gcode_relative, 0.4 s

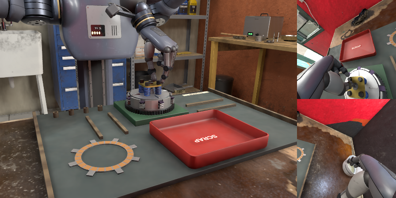R 461 -346 297, 0 0 -100, 92 -39 0, 96, tips 15 -12 123, 21 106 124, 4 106 125, -13 107 122, -28 104 102. L 462 59 111, 0 0 -100, -87 -49 0, 5, tips 15 -32 124, 16 -59 125, 7 -45 63, -10 -43 56, -22 -42 51. Camera 1060 -232 268, -87 38 -31, 40 92 2

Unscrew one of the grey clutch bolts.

T1 G91 G1 X-0.1 Y0.0 Z0.0
T2 G91 G1 X-0.2 Y-1.1 Z1.0 A0.3 B0.3 C-46.5 S6.2
T2 M100 (thumb) -0.6 -1.4 -0.1
T2 M100 (index) -1.0 -2.0 -0.1
T2 M100 (middle) 0.0 1.0 6.3
T2 M100 (ring) 0.3 2.0 5.9
T2 M100 (little) 0.1 1.7 4.9
